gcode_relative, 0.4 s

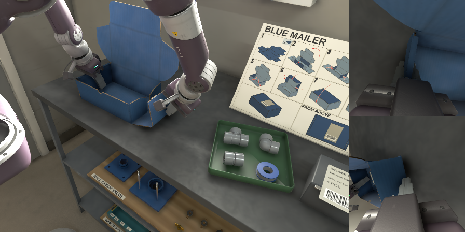R 519 -206 52, 22 52 -83, 1 -85 -53, 0. L 513 131 22, 35 0 -94, 3 -100 1, 18. Base. Camera 27 -558 505, 65 45 -62, 59 -80 4

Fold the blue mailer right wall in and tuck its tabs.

T1 G91 G1 X-1.1 Y5.5 Z9.7 A9.8 B-2.5 C-2.8 S62.9
T2 G91 G1 X0.0 Y0.0 Z0.0 A0.0 B0.0 C0.0 S16.7
